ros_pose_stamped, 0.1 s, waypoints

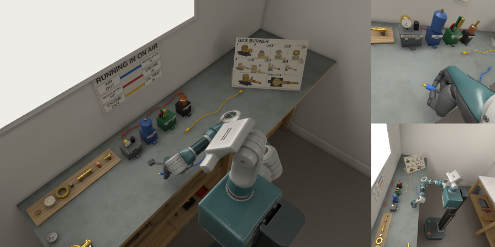R 447 -30 51, 5 30 -95, 71 -68 -17, 1, tips 17 35 105, 19 56 107, 7 45 62, -10 43 56, -22 42 50. Base. Camera -106 364 1227, 46 -45 -77, -72 -69 -3
pose: {position: {x: 0.4475, y: -0.0300, z: 0.0507}, orientation: {x: -0.913, y: -0.377, z: -0.083, w: 0.129}}
gripper: {position: 0.0007}
thumb: {thumb_x: 0.0175, thumb_y: 0.0349, thumb_z: 0.1055}
index: {index_x: 0.0186, index_y: 0.0560, index_z: 0.1075}
middle: {middle_x: 0.0066, middle_y: 0.0453, middle_z: 0.0623}
ring: {ring_x: -0.0103, ring_y: 0.0434, ring_z: 0.0560}
little: {little_x: -0.0221, little_y: 0.0422, little_z: 0.0503}
base: {forward: 0.0000, left: 0.0000, turn_left: 0.000}

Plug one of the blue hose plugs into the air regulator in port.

pose: {position: {x: 0.4775, y: -0.0155, z: 0.0509}, orientation: {x: -0.954, y: -0.234, z: -0.093, w: 0.164}}
gripper: {position: 0.0000}
thumb: {thumb_x: 0.0185, thumb_y: 0.0398, thumb_z: 0.1035}
index: {index_x: 0.0196, index_y: 0.0500, index_z: 0.1045}
middle: {middle_x: 0.0066, middle_y: 0.0444, middle_z: 0.0624}
ring: {ring_x: -0.0102, ring_y: 0.0430, ring_z: 0.0551}
little: {little_x: -0.0212, little_y: 0.0409, little_z: 0.0519}
base: {forward: 0.0000, left: 0.0004, turn_left: 0.000}
